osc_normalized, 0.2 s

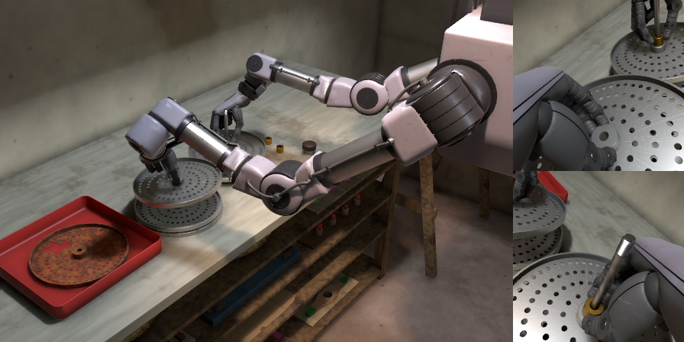R 685 -1 83, -18 27 -95, 81 59 1, 17, tips 15 30 124, 22 63 126, 5 60 125, -12 43 56, -28 40 50. L 653 246 101, -15 -25 -96, -81 58 -2, 22, tips 15 -26 124, 22 -64 126, 5 -62 124, -12 -41 57, -27 -39 52. Base. Camera -219 1122 866, 50 -69 -52, -82 -58 -1

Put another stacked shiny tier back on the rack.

[0.000, 0.002, 0.012, 0.000, 0.000, 0.000, 0.59, -0.001, -0.013, 0.001, 0.001, 0.018, 0.000, 0.000, 0.021, 0.001, 0.000, 0.000, 0.000, 0.000, 0.000, 0.000, 0.025, -0.179, 0.195, 0.000, 0.000, 0.000, 0.84, 0.005, -0.031, -0.019, 0.000, 0.022, -0.011, 0.000, 0.014, -0.010, -0.001, -0.014, -0.009, 0.000, 0.000, 0.000, 0.000, 0.000, 0.000]
